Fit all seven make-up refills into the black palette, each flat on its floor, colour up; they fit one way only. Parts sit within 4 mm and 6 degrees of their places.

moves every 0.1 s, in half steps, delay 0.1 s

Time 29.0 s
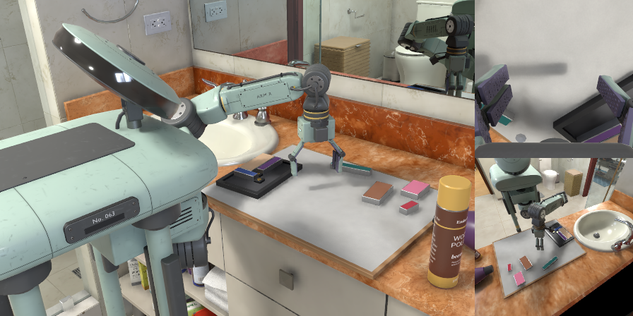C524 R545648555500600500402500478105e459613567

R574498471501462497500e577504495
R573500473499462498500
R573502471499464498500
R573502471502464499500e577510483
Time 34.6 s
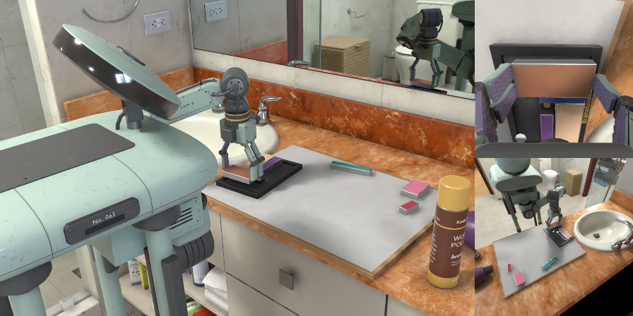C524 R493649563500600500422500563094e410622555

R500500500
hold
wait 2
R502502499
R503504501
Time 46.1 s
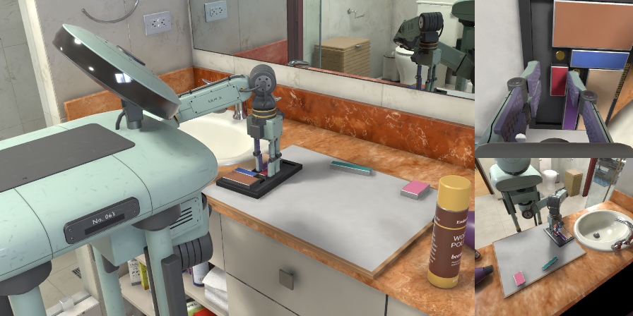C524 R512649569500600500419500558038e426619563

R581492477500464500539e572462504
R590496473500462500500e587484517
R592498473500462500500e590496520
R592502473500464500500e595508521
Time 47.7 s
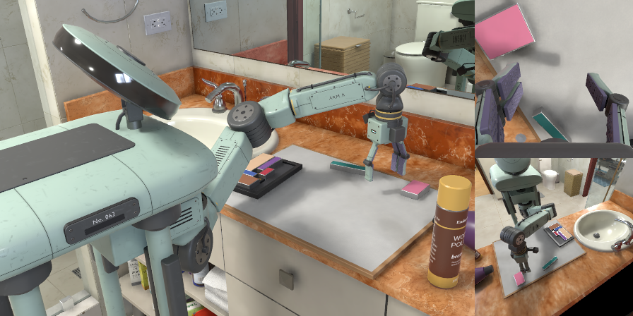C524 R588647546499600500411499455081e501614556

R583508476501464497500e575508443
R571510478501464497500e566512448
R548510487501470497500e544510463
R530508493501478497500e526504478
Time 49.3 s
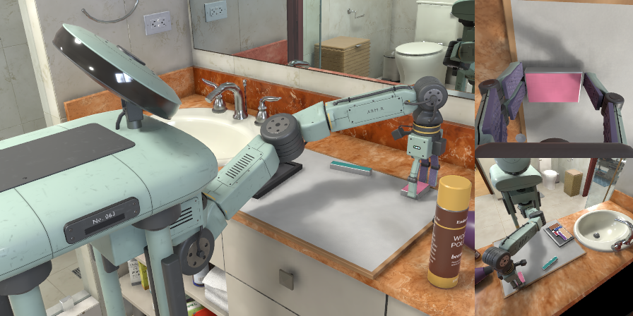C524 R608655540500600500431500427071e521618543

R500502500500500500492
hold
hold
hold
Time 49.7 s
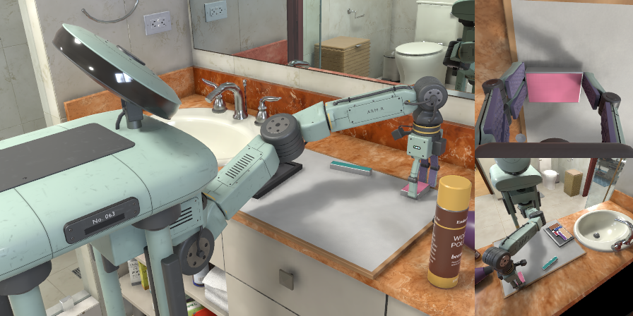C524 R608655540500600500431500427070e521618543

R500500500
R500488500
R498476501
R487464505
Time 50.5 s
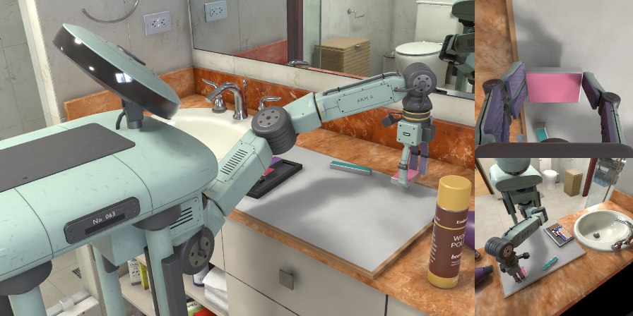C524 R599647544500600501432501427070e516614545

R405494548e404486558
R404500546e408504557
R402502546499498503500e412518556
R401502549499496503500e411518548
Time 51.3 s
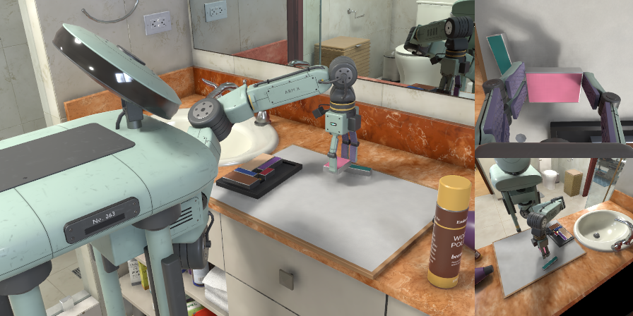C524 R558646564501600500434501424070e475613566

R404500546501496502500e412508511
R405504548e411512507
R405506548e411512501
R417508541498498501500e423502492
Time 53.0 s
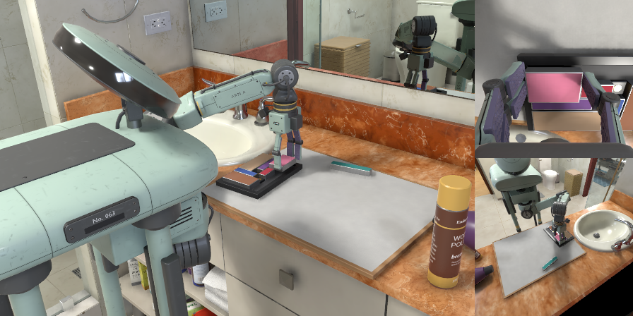C524 R525650580500600500437500422070e441618568

R500510500
R503510501
R503510501
R503506501
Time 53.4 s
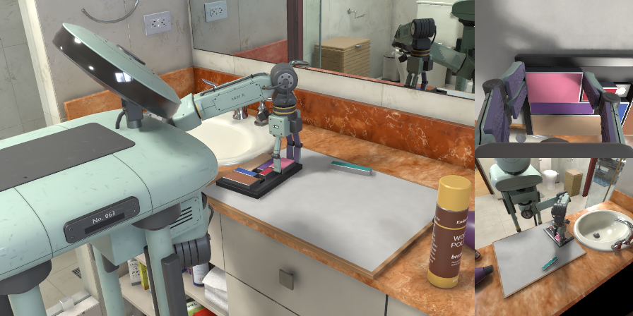C524 R525652580500600500437500422070e440619568

hold
hold
R501502502500500500510
R501502502500500500505
hold
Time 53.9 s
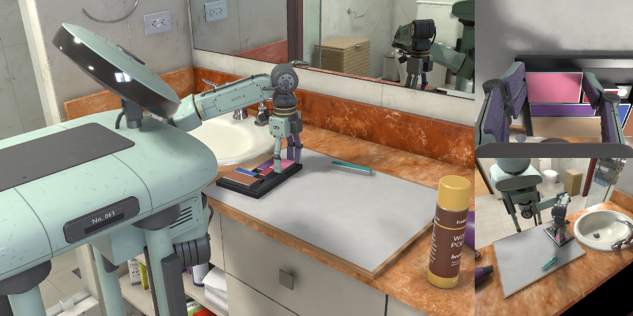C524 R525653580500600500437500422071e440620568

hold
R500496500
R500488500
R508480499500500500460e509484495
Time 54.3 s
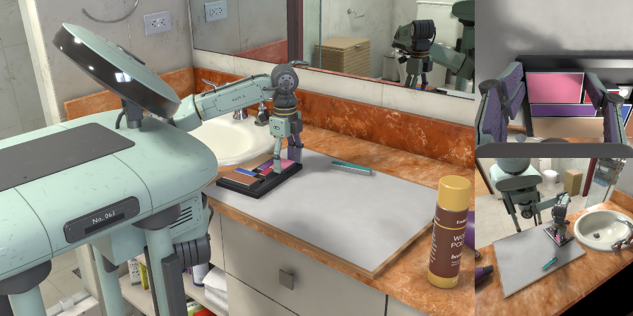C524 R526653580500600500437500422075e440620569

R523476498500498500460
R545480496500496500461
R573486495500494500500
R593490493500494500500e589484499
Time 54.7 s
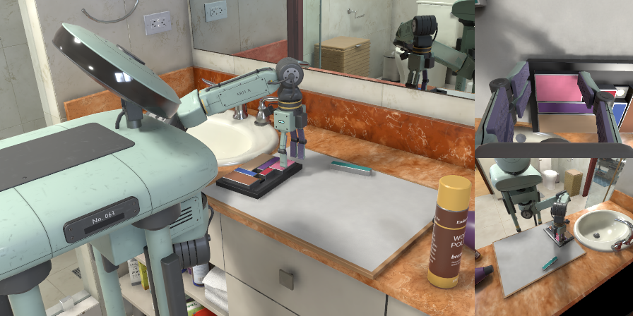C524 R530648580500600500438500421057e446617568

R606494493502494499500e600486495
R609500494502494499500e604494492
R609504494502494499500e602500488
R600506493501494497500e597502486
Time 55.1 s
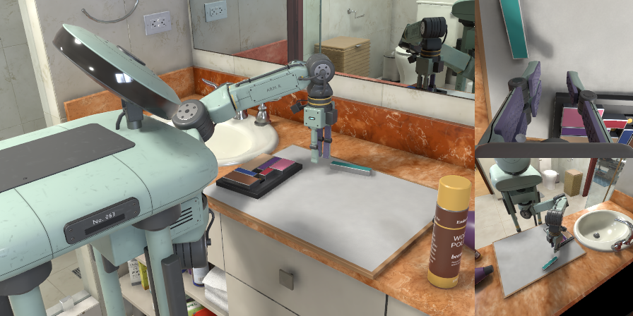C524 R551647579499600500442499419033e466614568

R583506493501494497500e577504484
R559506498501494497500
R536506500
R517504500502498499500
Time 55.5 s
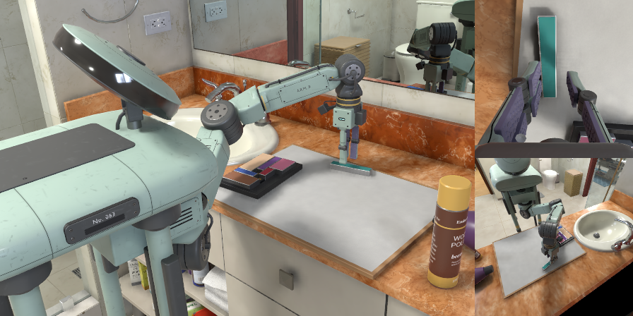C524 R569648578500600500446500416033e484615565

hold
hold
hold
R500512500
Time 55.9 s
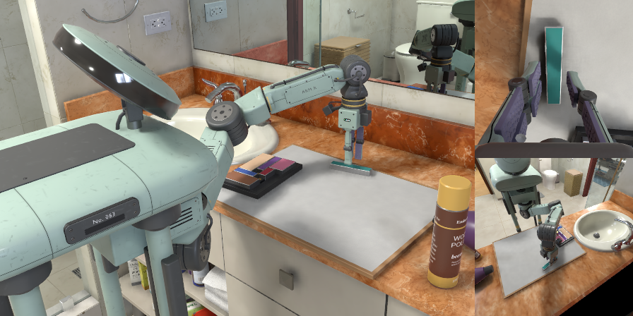C524 R571649578500600501446500416033e486616564

R502526499
R502528499
R500522500498500501487
R500512500
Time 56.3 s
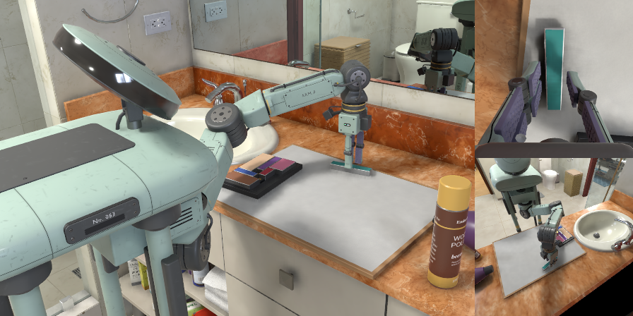C524 R571653578500600501446501416033e486617565

R500506500
hold
R500502500499500498491
hold
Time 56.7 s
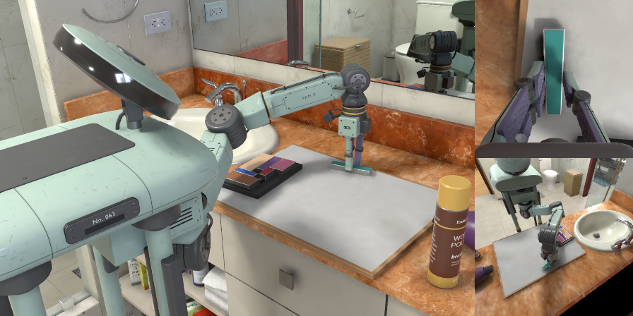C524 R571654578500600500446500416023e485618566

R500502500500500500500
hold
R500494500
R500482500
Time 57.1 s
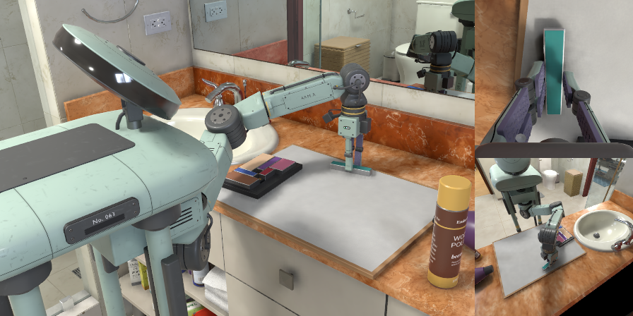C524 R571654578500600500446500416022e485619566

R496468499500504500500e498480490
R488460496500512500500
R476462494502522499500
R465472492500532500500
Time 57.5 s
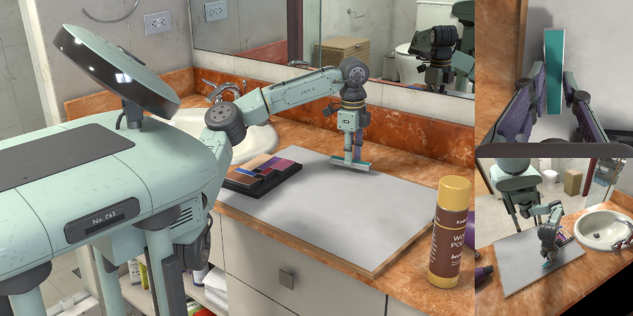C524 R570649578500600500443500418022e485615565

R455484489500538500500
R450494486500540500500
R448498485499538503500e448500510
R448500485499538503500
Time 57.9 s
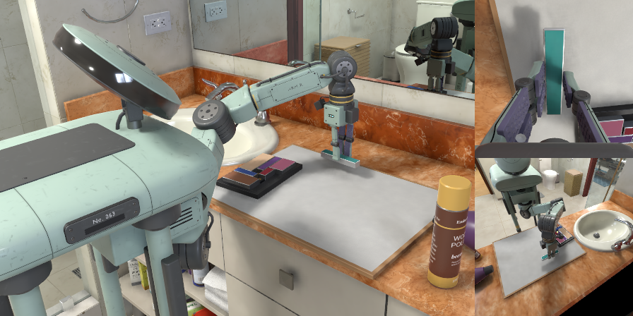C524 R561645575501600501424501435022e476615567

R448500487500538500500
R448500487500538500500
R448500487499538503500
R448500487499538503500e455510506
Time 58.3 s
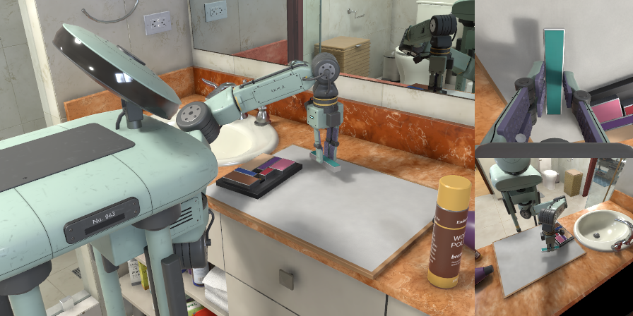C524 R550645572501600501409501459022e465617569

R448502487498538501500e453510505
R448500485498538501500
R446500486501538502500
R448500487501538502500e450500497
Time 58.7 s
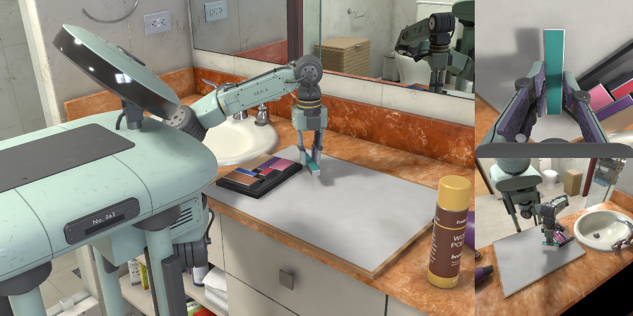C524 R539645569501600500401501486022e456619570

R448500487500538500500e445490490
R448498485498538501500e450500493
R448500485498538501500e450504493
R448500487499538503500e448496487
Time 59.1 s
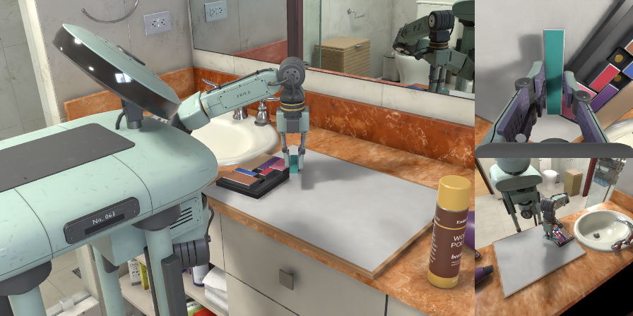C524 R528645566501600501401501514022e445620569

R448500487501538502500e449500489
R448504485500540500500e445500484
R453508487500540500500e450500484
R460508489498538501500e462506488
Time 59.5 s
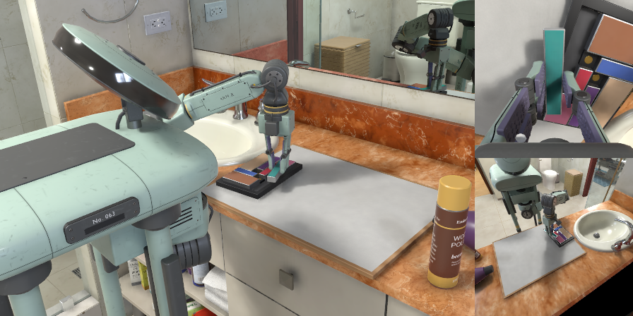C524 R517646563501600501409500542022e434620566

R472508493498532501500e471500489
R484506497500520500500e479494489
R491502499501512502500e488490490
R497502499
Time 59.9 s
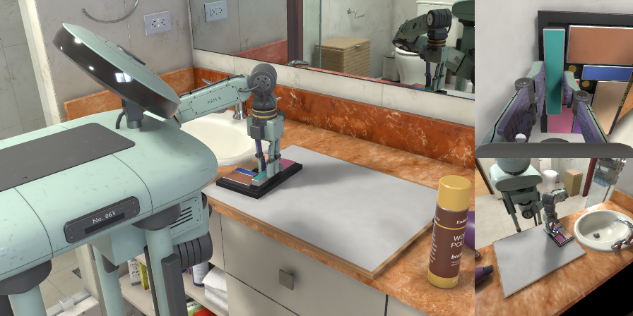C524 R511647561501600500421500561022e427620564

hold
hold
hold
R499500498
R499504498
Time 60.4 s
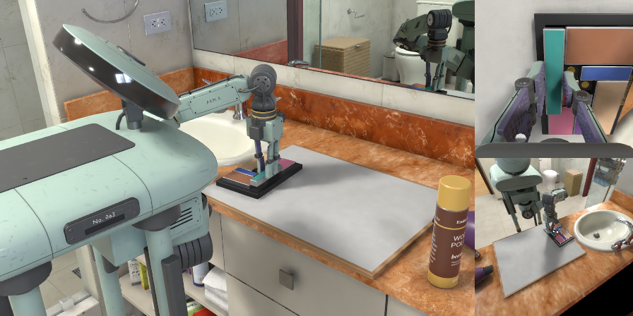C524 R510648561500600500422500563022e426619563

R500506500
R500508500
R501510502
R499512503
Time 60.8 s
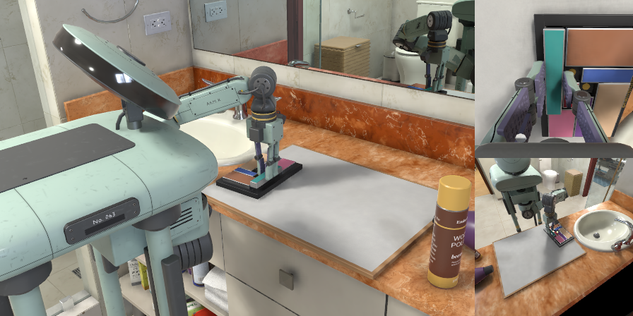C524 R510649561500600500422500563022e426620563

R499512503
R498512501
R500510500
R500508500
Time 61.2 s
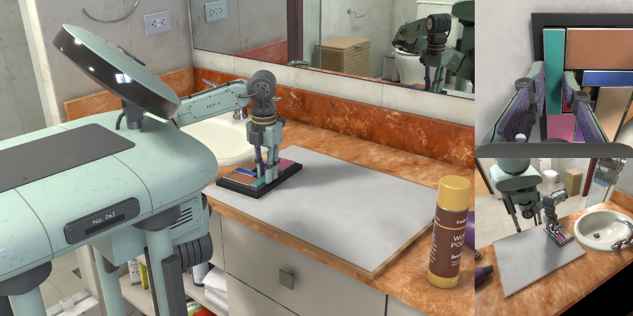C524 R510652561500600500422500563022e426621564

hold
R500502500
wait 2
R500502500499502498510
R500502500499502498505
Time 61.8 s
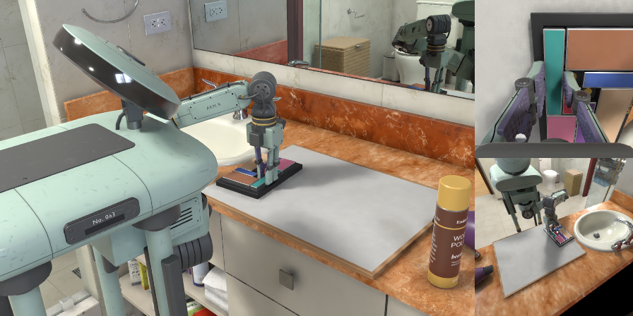C524 R510652561500600500422500563022e426622564

R500500500502500499500
hold
R500494500e499490496
R500486500e501486496
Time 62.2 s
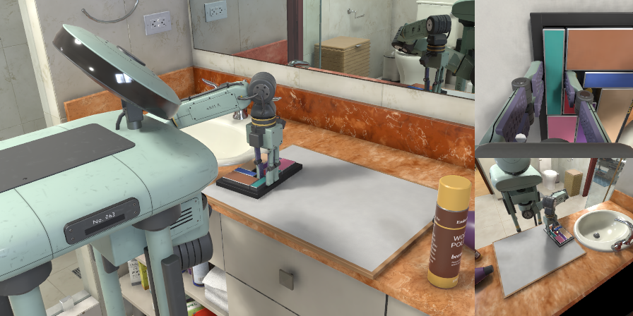C524 R510652561501600501423500563027e425622564

R497472497498500501533e502484493
R493458494e503480490
R487448483500500500500e498476488
R479444472e492474484
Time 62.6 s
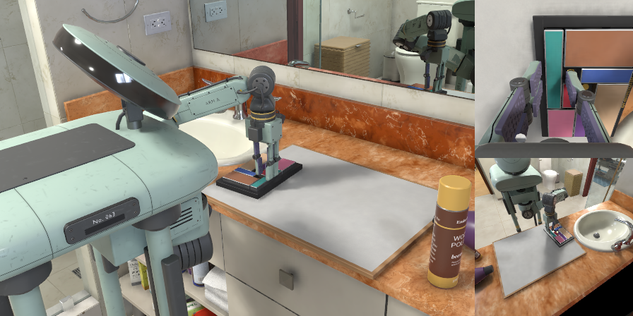C524 R510647561500600500423500563034e425619563

R468450460e482480481
R461460452e483494487
R461472451
R467482457
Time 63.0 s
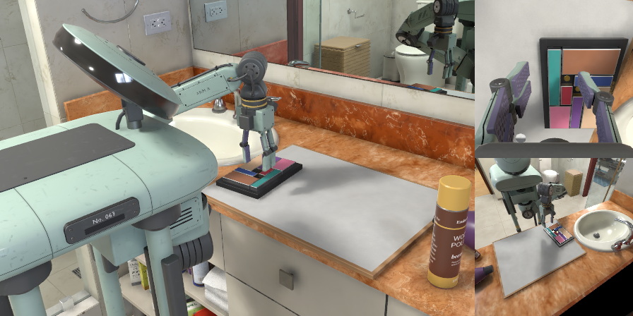C524 R504636553501600501423500563060e422615559

R477490472
R489496487
hold
hold
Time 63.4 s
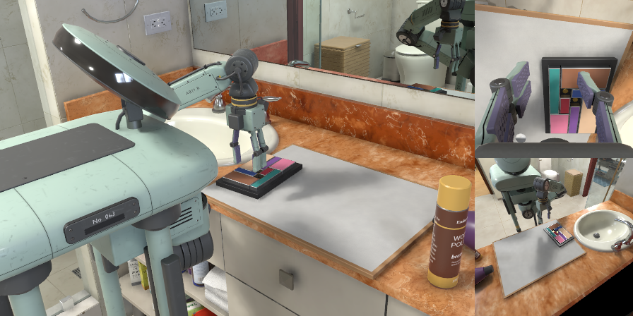C524 R499634546501600501422500563060e419615558

hold
hold
hold
hold
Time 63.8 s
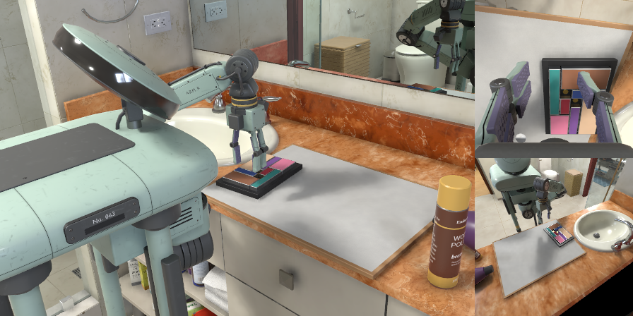C524 R499634546500600500423500563060e420615558

hold
hold
hold
hold
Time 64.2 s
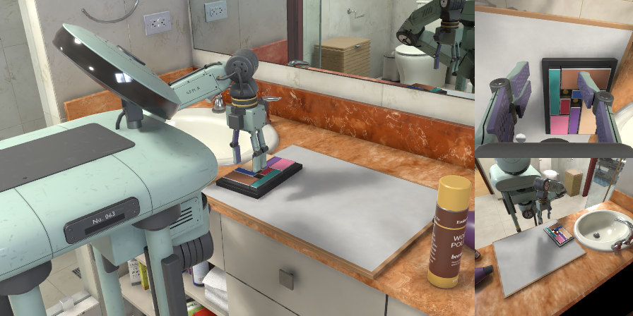C524 R499634546500600500423500563060e420615558

hold
hold
hold
hold
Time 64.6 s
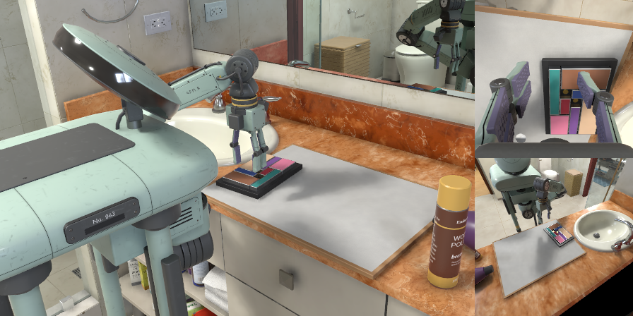C524 R499634546500600500423500563060e420615558

done
